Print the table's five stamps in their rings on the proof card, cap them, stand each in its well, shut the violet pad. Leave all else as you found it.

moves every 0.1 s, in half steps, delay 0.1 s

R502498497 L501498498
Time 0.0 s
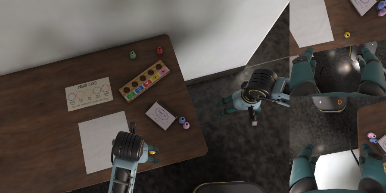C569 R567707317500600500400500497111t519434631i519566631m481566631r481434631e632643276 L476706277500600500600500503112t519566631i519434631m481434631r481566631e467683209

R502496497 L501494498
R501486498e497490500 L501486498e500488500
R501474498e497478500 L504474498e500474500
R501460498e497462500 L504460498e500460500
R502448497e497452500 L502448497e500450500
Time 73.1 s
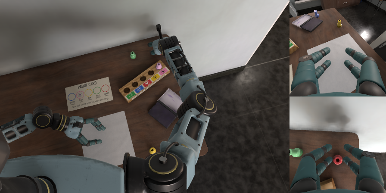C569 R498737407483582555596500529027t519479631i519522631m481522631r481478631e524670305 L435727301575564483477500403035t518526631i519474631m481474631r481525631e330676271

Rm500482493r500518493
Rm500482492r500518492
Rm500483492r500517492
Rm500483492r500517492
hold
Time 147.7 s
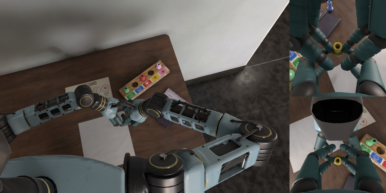C569 R465728322444582513523500597008t519488631i519512631m481514630r481487630e557657278 L463738322564575485478500403036t518526631i519474631m481474631r481526631e362682295

hold
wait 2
Lt500488500i500512500m500511500r500489500
L498498499t500492498i500512497m500512497r500488497
Lt500496500i500504500m500503500r500497500
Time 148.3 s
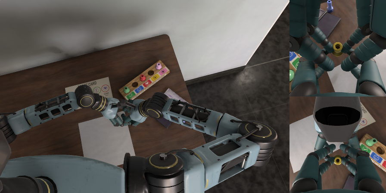C569 R465728322444582513523500597008t519488631i519512631m481514630r481487630e557657278 L464738322564575485478500403031t518524631i519476631m481476631r481524631e362682295

Li500499500m500504501r500496501
Lt500501500m500502501r500498501
hold
L498498499t500486495i500521492m500517492r500483492
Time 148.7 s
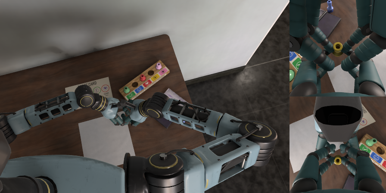C569 R465728322444582513523500597008t519488631i519512631m481514630r481487630e557657278 L464738322564575485478500403026t518521631i519479631m481483631r481517631e362682295

Lt500473488i500538479m500534479r500466479
Lt500467482i500546467m500540469r500460469
Li500545468m500531475r500469475
Lt501469483m500530476r500470476
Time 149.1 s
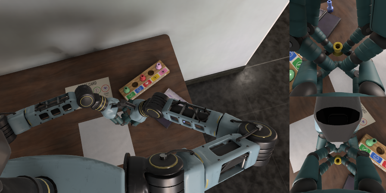C569 R465728322444582513523500597008t519488631i519512631m481514630r481487630e557657278 L464738322564575485478500403020t518518630i519481631m481495626r481505626e362682295

Lt501470484i500544470m500529478r500471478
R500498497 Lt500471485i500543471
R500492497 Lm500528479r500472479
R500488497
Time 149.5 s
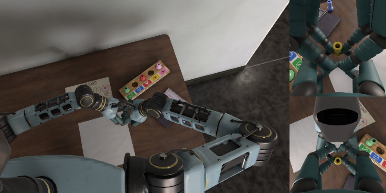C569 R465727322444582513523500597008t519488631i519512631m481514630r481487630e557657278 L464738322564575485478500403020t519518630i519481631m481495626r481505626e362682295

R497484498 L498498499t500472485
R498480499 Li500542472
R500478497
R500474497
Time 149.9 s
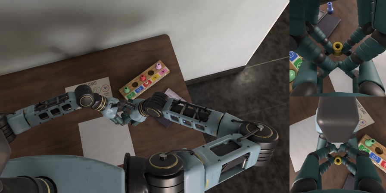C569 R465726322444582513523500597008t519488631i519512631m481514630r481487630e558657277 L464737322564575485477500403020t518518630i519481631m481495626r481505626e361682296

R500476497 Li500543471
R515480496 L500500497502502507500
R543488492 L500500497506502522500
R580502497500500497500 L502500497510502537500
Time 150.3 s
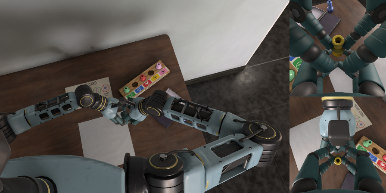C569 R465722322444582513523500597008t519488631i519512631m481514630r481487630e559654277 L464738322563576485477500403020t518518630i519481631m481495626r481505626e362682296

R610520507 L504500498513500552500
R623534520498500496500 L505500496516500562500
R621542526499500494500 L504500498517498568500
R599546525 L503500500516500565500
